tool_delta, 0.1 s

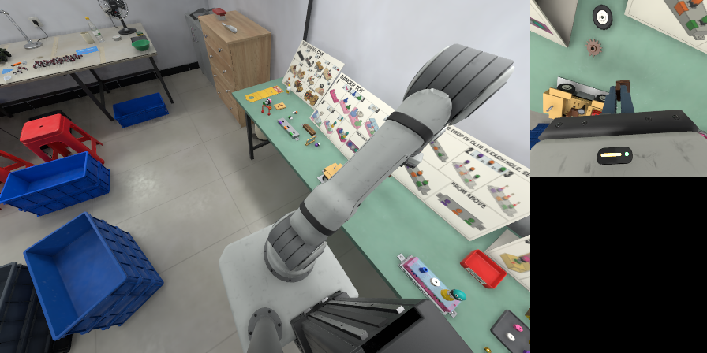R 532 614 451, 1 100 1, 82 0 -57, 7. Base. Camera 757, 0 83 56, 100 0 0

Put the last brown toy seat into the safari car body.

R474448483501499521493 B500500500
